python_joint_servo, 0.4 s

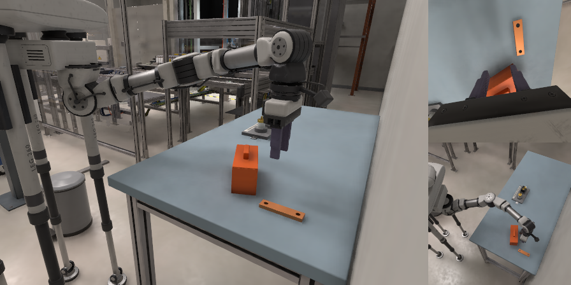R joints -13 106 88 57 79 100 -22, 861 -178 977, 1 1 -100, -38 -92 -1, 47. Torso joints 553. Base. Camera 812 -753 1201, -17 92 -35, 98 19 1
arm.servo_j([-0.230, 1.842, 1.539, 0.991, 1.372, 1.748, -0.388])
arm.gripper.move(0.047)
torso.move(0.553)
base.move(0.000, 0.000, 0.000)

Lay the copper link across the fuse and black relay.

arm.servo_j([-0.028, 1.778, 1.595, 0.819, 1.417, 1.695, -0.401])
